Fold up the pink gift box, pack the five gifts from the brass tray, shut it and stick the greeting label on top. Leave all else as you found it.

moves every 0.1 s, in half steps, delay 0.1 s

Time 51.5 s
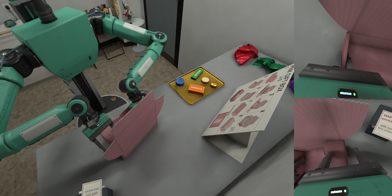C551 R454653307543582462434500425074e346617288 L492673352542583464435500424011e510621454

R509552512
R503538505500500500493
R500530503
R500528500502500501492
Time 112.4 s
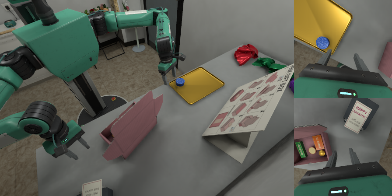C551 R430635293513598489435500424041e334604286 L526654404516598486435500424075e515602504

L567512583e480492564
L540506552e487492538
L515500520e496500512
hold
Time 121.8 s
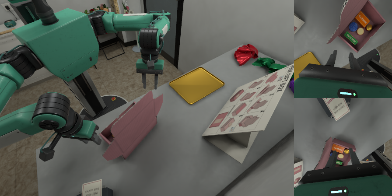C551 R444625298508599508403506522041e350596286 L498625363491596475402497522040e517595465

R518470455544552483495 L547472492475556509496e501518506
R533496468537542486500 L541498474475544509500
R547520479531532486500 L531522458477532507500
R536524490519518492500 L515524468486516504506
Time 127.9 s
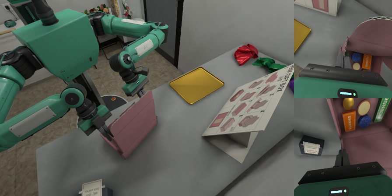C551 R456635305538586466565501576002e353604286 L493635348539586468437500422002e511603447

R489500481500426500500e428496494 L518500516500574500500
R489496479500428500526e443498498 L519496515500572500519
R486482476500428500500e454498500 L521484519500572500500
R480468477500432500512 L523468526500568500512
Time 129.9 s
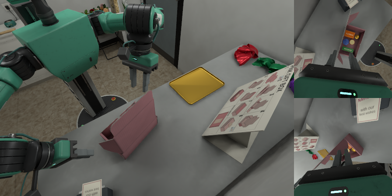C551 R445624287549582529418555483011e331606286 L488597334487596475418504557041e505578435

R507506501483468479500 L487498474498506493500
R503500502493488492503 L497498495
hold
R499498504500500500495
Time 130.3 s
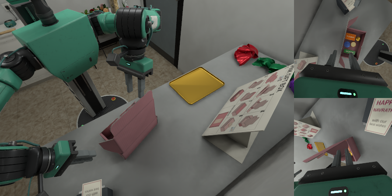C551 R446626286553579531432562461014e329609286 L486597329490596475421507561041e501577430

hold
R499498502
hold
hold
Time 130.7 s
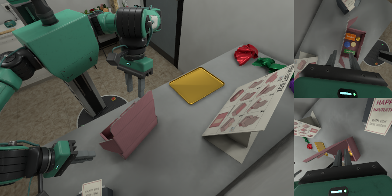C551 R446626287553579531432562462009e329609286 L486597329490596475421507561041e501577430

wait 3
R502496504 L501498506
hold
R499498504
hold
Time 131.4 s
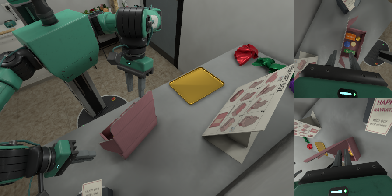C551 R446626287553579531432562462009e329609286 L486597330490596475421507561041e502577430

hold
R504504501490478484492 L488496483499504494500
R508510499480458471500 L480496467499508492500
R504510495485468480500 L484496472499506494500
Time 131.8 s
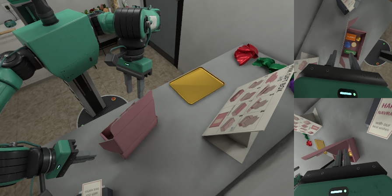C551 R447627287556576533441565451000e329610287 L484596327491596475422509562041e500576428

R503502500493488492500
hold
hold
hold
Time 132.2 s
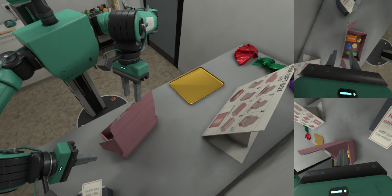C551 R448628286557574535451565443000e329612287 L483596325492596475423511564041e498575425

hold
hold
hold
R499498504 L500526503503502502490
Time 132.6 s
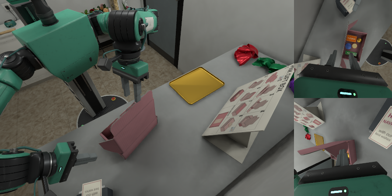C551 R447628286557574535451565443000e329612287 L483596324492596475423511564041e498575425

L503552500507502508479e501526496
L506564499508500509500
L506558499507500508500
L502536501
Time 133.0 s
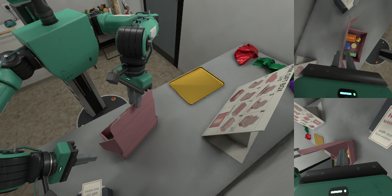C551 R447628286557574535451565443000e329612287 L484606324488597479424505564020e498580424

hold
L499498504500500500500
hold
L500498503500500500480
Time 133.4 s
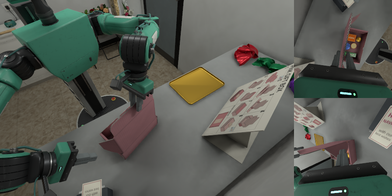C551 R447628286557574535451565443000e328612287 L484610324486597481424502565020e499583424

hold
hold
hold
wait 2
L494502508485498483500
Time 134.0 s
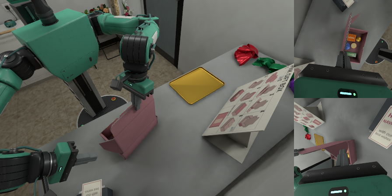C551 R447628286557574535450565443000e329612287 L484611324486597481424502565002e498583424

L487508513470498466500
L485512516460500453500
L486516517454500446500
L488520516452500442500
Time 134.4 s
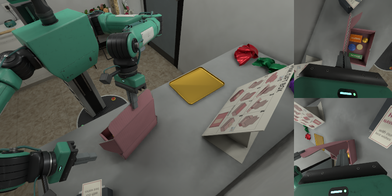C551 R447628286557574535451565443000e329612287 L482611326507593463427530562002e504583432

L489522514453500443500
L490526513455502444500
L490526510455502444500
L491528508457502445500e503536500
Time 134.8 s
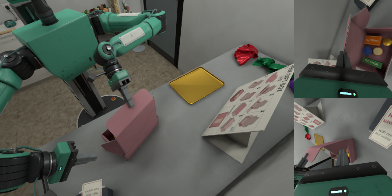C551 R447628286557574535450565443000e329612287 L479613328539567437447572544002e509585441

L491528508460502451500
L491532508477502471500
L492536507493502492514
L496544502503502502512
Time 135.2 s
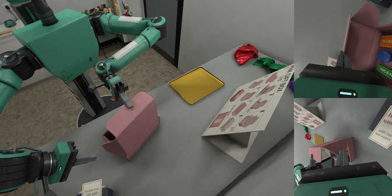C551 R447628286557574535451565443000e329612287 L477618330557522421482597514002e509593441

L501548498505500504523
L504540498
L504532498
L503522500
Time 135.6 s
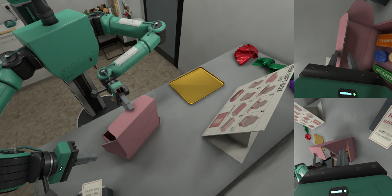C551 R448628286557574535450565443000e329612287 L477626330557522421483597514033e509598440

hold
hold
hold
hold
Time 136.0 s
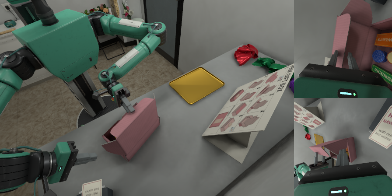C551 R447628286557574535451565443000e329612287 L477628330557522421482597514033e509600440

hold
L486470512520500523504e505460504
Re506498499 L473434525537500544500e504424511
L466416537536500549497e505422517
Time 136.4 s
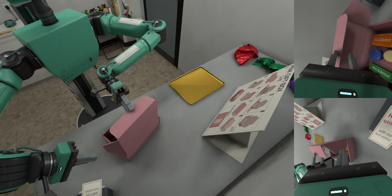C551 R448628286557574535450565443000e329612287 L476624331554536424472593523037e509597440

L471422546528496548493e502444517
L495440555519484550500e509472527
L520466565508474555494e518500548
L538486571501466557500
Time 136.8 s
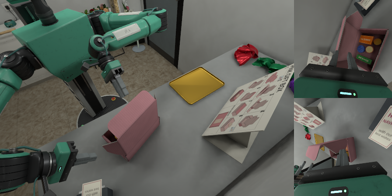C551 R447628286557574535451565443000e329612287 L472611339541563435443574536030e510584445

L547494573498462557495
L549500567497460556500
L551504558495458558495
L549508544495460558500
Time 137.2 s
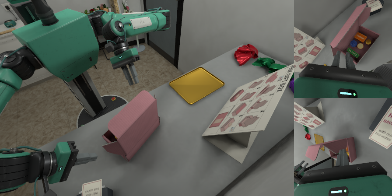C551 R447628286557574535451565443000e329612287 L482609356525579444408538512014e515590460

L549514531498460557495
L550518524498460557500
L548518520497460556493
L548518520497460556500
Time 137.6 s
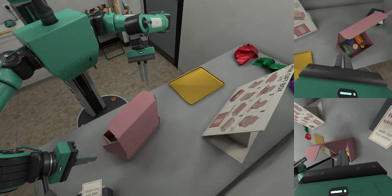C551 R447628286557574535450565443000e328612287 L493612362506585447402495481000e517599471

L548520517497460556500e501534541
L546530506497460556500
L544540496497460556500
L540554485497462556500
